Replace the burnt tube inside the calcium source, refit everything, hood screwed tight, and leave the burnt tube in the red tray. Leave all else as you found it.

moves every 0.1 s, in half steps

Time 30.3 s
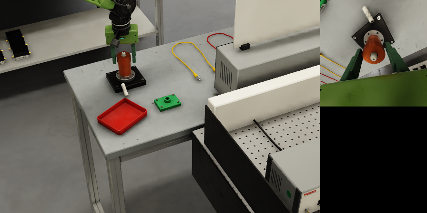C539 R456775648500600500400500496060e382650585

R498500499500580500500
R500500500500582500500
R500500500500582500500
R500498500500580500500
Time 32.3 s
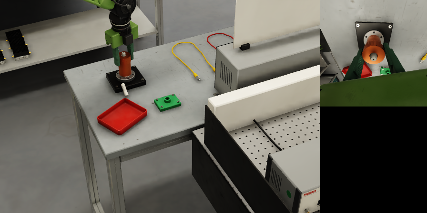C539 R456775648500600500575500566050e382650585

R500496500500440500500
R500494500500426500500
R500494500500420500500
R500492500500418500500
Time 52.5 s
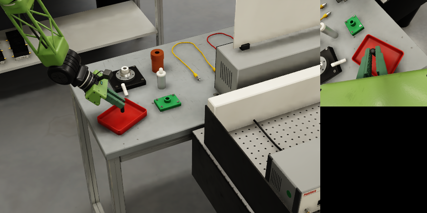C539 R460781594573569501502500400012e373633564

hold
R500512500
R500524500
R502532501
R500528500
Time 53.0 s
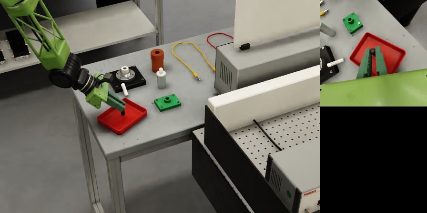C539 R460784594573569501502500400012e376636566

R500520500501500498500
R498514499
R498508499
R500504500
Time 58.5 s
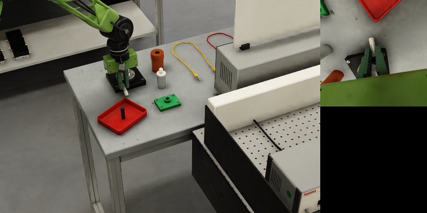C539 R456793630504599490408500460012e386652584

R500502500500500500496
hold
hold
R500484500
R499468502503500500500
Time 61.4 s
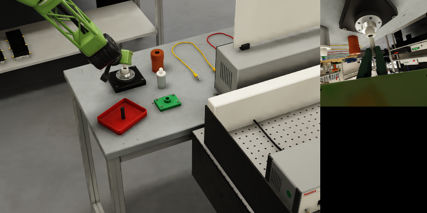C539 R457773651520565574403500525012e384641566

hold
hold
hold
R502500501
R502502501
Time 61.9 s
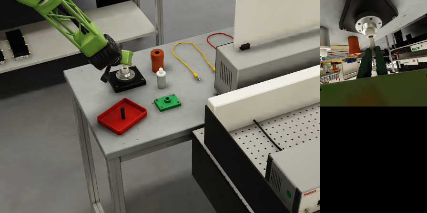C539 R457773651520565574403500525012e384641566

R502506501
R500508500
R500510500
R500510500
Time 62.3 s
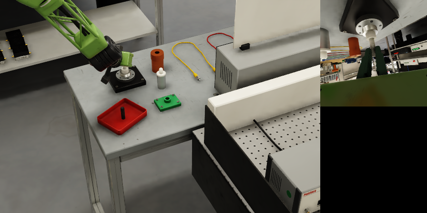C539 R457775651520565574403500525012e385642567

R500512500
R500512500
R500512500
R500512500
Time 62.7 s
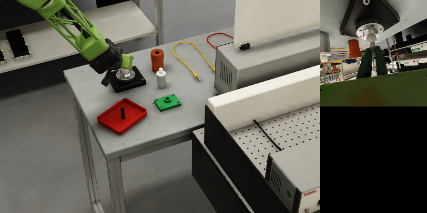C539 R457777651520565574403500525012e387643568

R500510500
hold
R500506500500500500500
hold
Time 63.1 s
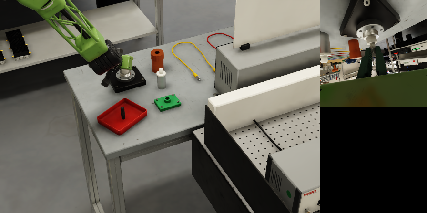C539 R457778651520564574403501525012e387644568

hold
R500506500499500502500
hold
hold
R500500500500500500500
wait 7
R500500500500500500510
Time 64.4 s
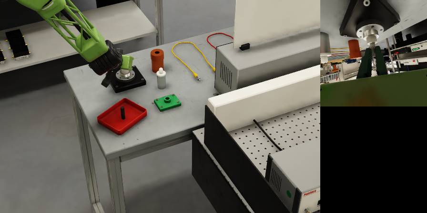C539 R457778651520564575403500525012e387644568

hold
hold
hold
R500498497500500500512
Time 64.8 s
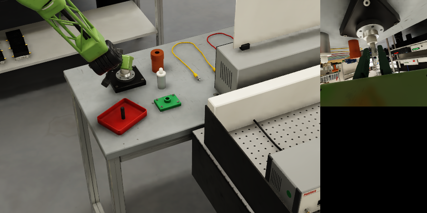C539 R457778651520564575403500525022e387644568

R496490489
R496480480497498500500
R498476477493494496500
R504478480486488488500
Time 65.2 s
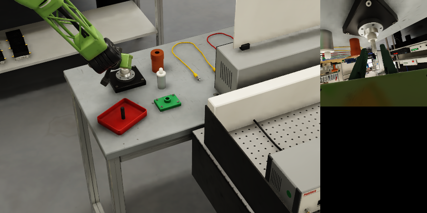C539 R456774648519565573403502523034e385641565

R510486482477480481500
R516492485468472476500
R519498487465470473500
R518500489465470473500
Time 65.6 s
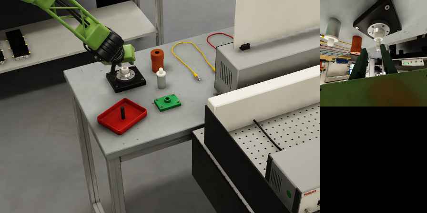C539 R459772644518576562402521503034e382638564

R518502489467470474500
R519502490470472474516
R518502491470474474500
R515502492470474477500
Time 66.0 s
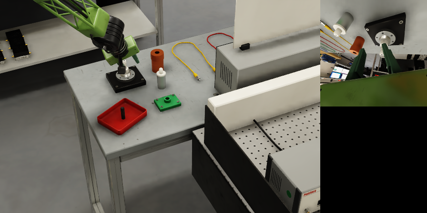C539 R463773642522585547410536476050e380638566

R516502493471476478500
R516502493471476478500
R514502493474476478500
R516502493474476478500
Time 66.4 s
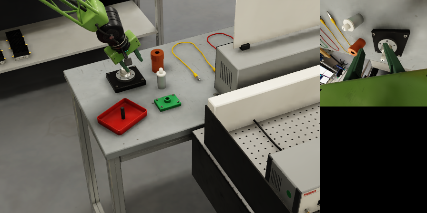C539 R466773641528590534423542453050e379639569

R516502493473478479500
R517500496473478479500
R516500493474478478500
R516500493474476478500
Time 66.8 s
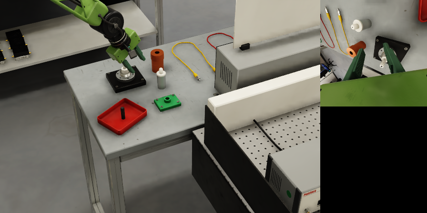C539 R470773639537590522439542433050e377639573

R517500496473476479500
R518500497473476479500
R520500496473476477500
R520498496471474475500
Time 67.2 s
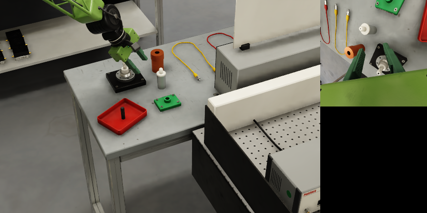C539 R474773638548587512458535416050e376641577

R521498497471474475500
R521498497468474476500
R522498495467472474500
R525496498465470473500
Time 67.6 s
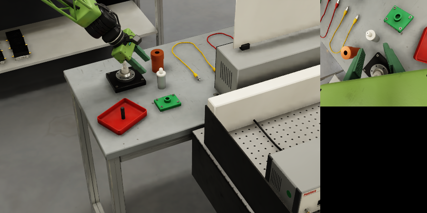C539 R478773638561579504482519404050e376643581

R528496501470472474500
R526498504476476479500
R523500501483484486500
R518502500489492491500
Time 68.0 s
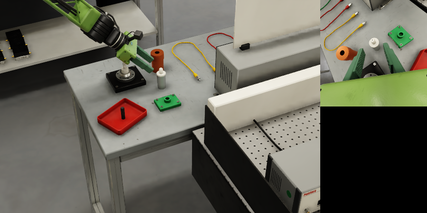C539 R483773638572570502500502400050e377645583

R513502500
R507500501498498499500
hold
hold
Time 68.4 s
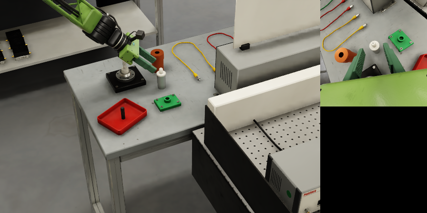C539 R485773638573568502502500400050e378646584

hold
R507514501
R516532500
R523550501
R523554501
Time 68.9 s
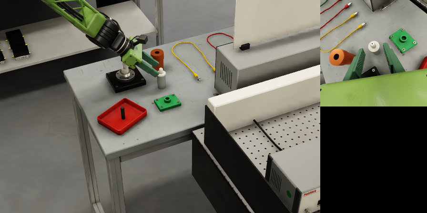C539 R488779638573568502502500400050e382650586

R523554501
R521550500
R516534500
R510520501
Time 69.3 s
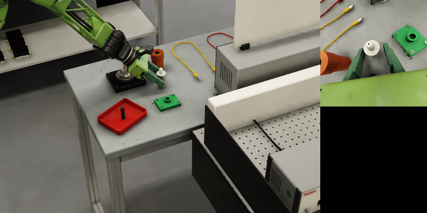C539 R492788638573568502502500400050e388658589

R506508500
R503506500
hold
hold
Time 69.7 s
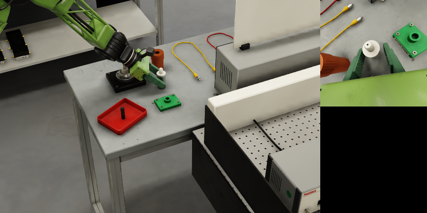C539 R493790638573568502502500400050e389659589

R500500500501500498474
hold
R500500500
hold
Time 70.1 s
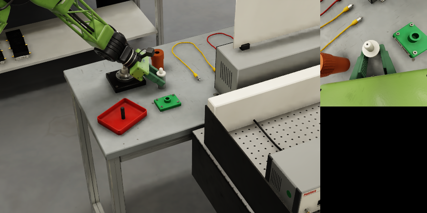C539 R493790638573568502502501400031e389659589

hold
hold
R500498500500500500492
hold
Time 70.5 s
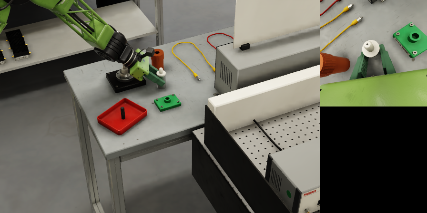C539 R493790638573568502502501400030e389659589

hold
R500500500
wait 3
R497482500
R490460502
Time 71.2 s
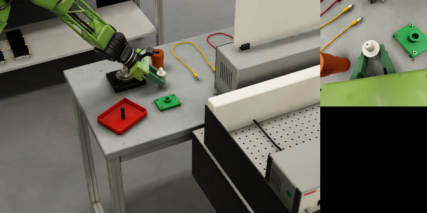C539 R493789638573568502502500400030e389658589

R472434508500496500500
R455420516500492500500
R438414521500488500500
R428416523499484502500
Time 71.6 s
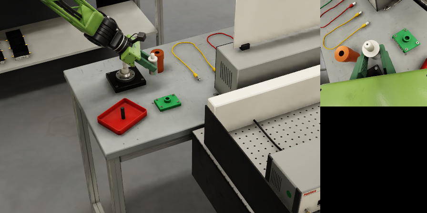C539 R484773641573568506508501400030e378647585

R420422526499482502500
R417434527500484500500
R423456526500486500500
R434482522500490500500
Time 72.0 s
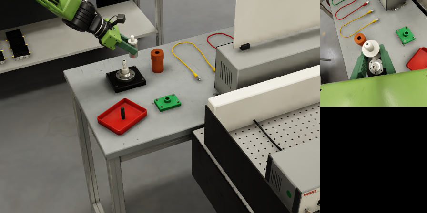C539 R467760647572568514519500402030e364635580

R452514517500494500500
R470540511500496500500
R486560504
R496562502
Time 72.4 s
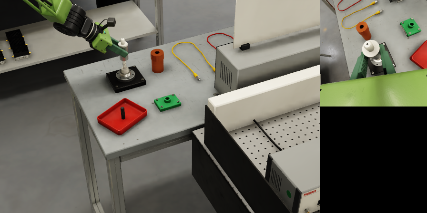C539 R460766649572568517523500403030e362636583

R500546500
R501530498
R498512499
R500506500
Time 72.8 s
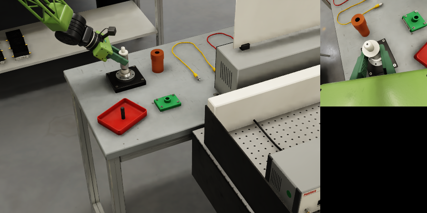C539 R460774649572568517523500403030e365640587

R500504500
hold
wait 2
R500500500
R500502500
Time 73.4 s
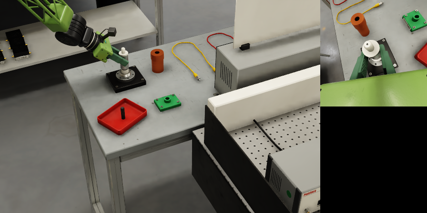C539 R460774649572568517523500403030e366640587

R500506500
R500508500
R500510500
R500510500
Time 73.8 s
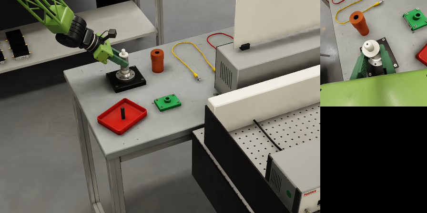C539 R460776649572568517523500403030e366641588

R500510500
R500510500
R500510500
R500510500
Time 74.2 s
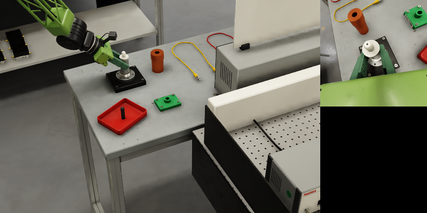C539 R460779649571568517523500403030e367642589

R500506500
hold
hold
R498502499500500500510
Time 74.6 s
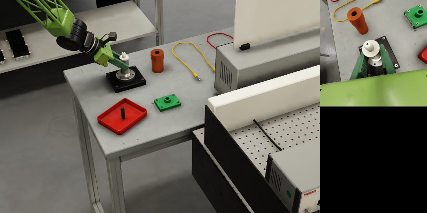C539 R460779649572568517523500403031e368643589

hold
hold
hold
R494492500500500500510
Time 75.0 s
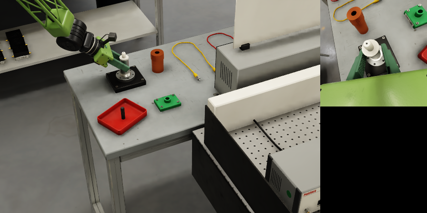C539 R460779649572568517523500403042e368643589

R484478497
R475458495499500502500
R473444495499500504500
R479444497498502509500
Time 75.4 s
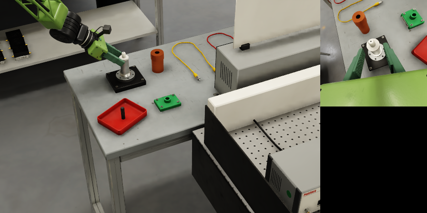C539 R455770648570569516523500403050e362637585

R490450502497502513500
R502460507498502514500
R509468508498502514500
R513476509498502514500
